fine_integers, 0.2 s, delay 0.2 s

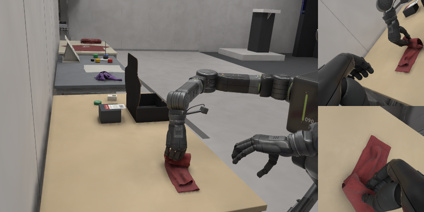R 535 -278 61, -19 -37 -91, 42 81 -42, 3, tips 17 34 125, 21 53 126, 2 51 126, -13 47 122, -28 49 109. L 528 53 186, 20 -34 -92, -47 79 -40, 60, tips 15 -9 124, 21 -85 126, 4 -84 125, -12 -85 121, -27 -86 110. Base. Camera 1162 541 594, -51 -80 -31, -85 52 5
53460,-27780,6126,-7053,-28885,6351,271,1698,3440,12510,2135,5344,12641,197,5078,12631,-1284,4724,12156,-2766,4906,10904,52811,5255,18640,-7948,28693,-5947,6019,1492,-913,12436,2111,-8450,12559,406,-8413,12527,-1219,-8453,12139,-2727,-8644,10960,0,0,0

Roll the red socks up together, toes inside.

54659,-25156,4443,-3148,-28598,10638,0,1900,6834,10951,1926,3382,11778,444,4046,12110,-1260,4639,12207,-2798,4855,10899,52802,5311,18641,-7944,28693,-5949,6003,1510,-855,12445,2120,-8458,12577,404,-8417,12523,-1216,-8457,12136,-2717,-8642,10961,-1,6,2
